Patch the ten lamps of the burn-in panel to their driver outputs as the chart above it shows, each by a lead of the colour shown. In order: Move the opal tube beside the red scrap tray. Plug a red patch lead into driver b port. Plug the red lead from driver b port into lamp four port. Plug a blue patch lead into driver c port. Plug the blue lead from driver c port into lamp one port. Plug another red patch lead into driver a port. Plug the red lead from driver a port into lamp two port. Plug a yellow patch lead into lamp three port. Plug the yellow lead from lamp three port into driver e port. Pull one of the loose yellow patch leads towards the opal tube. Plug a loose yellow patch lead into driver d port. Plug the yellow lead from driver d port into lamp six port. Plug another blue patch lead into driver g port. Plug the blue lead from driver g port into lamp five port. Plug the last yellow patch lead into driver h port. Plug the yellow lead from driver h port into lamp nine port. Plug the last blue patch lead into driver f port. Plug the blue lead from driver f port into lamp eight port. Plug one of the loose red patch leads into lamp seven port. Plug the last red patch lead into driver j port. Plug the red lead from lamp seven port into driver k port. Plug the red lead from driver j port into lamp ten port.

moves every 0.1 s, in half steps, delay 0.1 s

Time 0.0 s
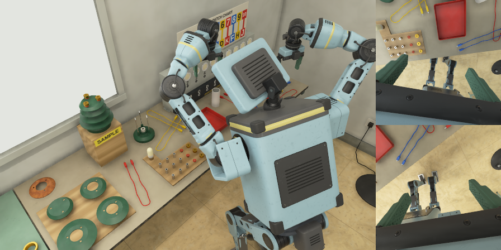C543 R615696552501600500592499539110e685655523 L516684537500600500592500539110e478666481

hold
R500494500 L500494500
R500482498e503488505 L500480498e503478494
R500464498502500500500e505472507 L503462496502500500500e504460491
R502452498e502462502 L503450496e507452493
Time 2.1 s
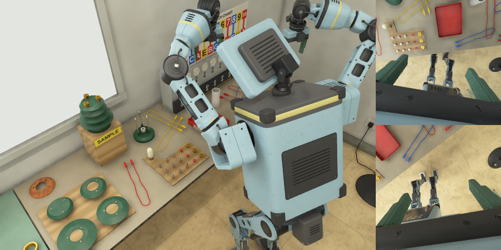C543 R614674552501600500592499539110e684634524 L516662537500600500592499539110e482644479

L511502504504498491500
L517504505502498488500e495500495
L521506508503498484500e495498493
L525506509505496483500e493502495
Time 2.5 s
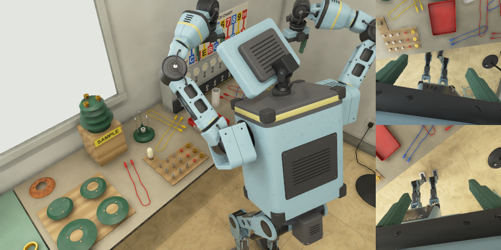C543 R614674552501600500592499539110e685633524 L518663538507600502592493539110e480644479

L529506510504494478500e491506496
R500498500 L535502511505494474500e491506496
L536500513505494473500e489508496
L540498512506492471500e487508495
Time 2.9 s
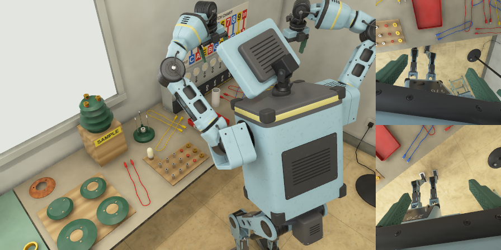C543 R614674552501600500592499539110e685634524 L526664541525597507587474542110e479645478

L542494512505490466500e485508493
L544490513503488462500e483510491
L546486515502486460500e485510493
L546478515500484457500e483510491
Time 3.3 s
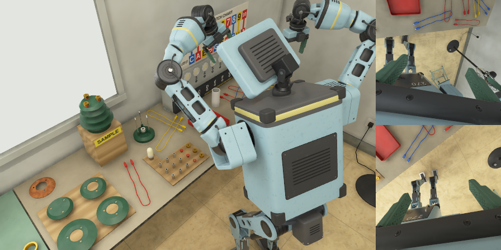C543 R614674552501600500592499539110e685633524 L534663543545588512576455547110e476647476

L544472517499482455500e483512491
L539468518497480453500e482512488
L535462521495478450500e480514488
L530454522492476447500e480514488
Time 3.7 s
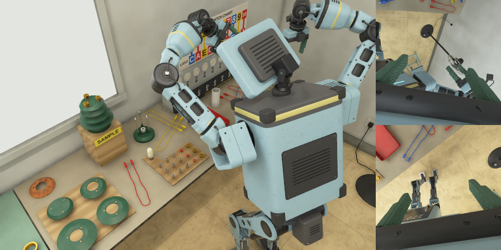C543 R614674552501600500592499539110e685634524 L545656548573565521545431557110e472649474

L521450527488472445500e480516488
L510446531487470442500e480516486
L497446534485470442500e480518488
L486446538483468442500e480516486
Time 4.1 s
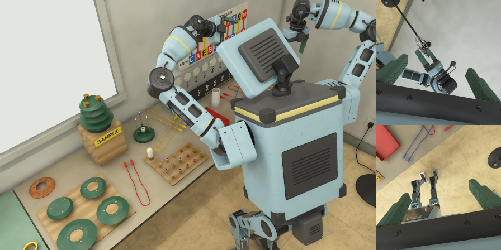C543 R614674552501600500592499539110e685634524 L549645554588533534501427569110e468652472

L473450544479466441500e481516484
L458456549475464438500e481518484
L445464551473462438500e479520484
L431472552473460440500e479518482
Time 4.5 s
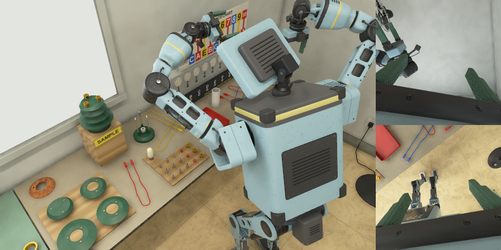C543 R614674552501600500592499539110e685634524 L542634564584500555452451573110e464656468

L418486553471460439500e481518482
L408506553467458441500e483520484
L399520550465456440500
L394534541464456442500
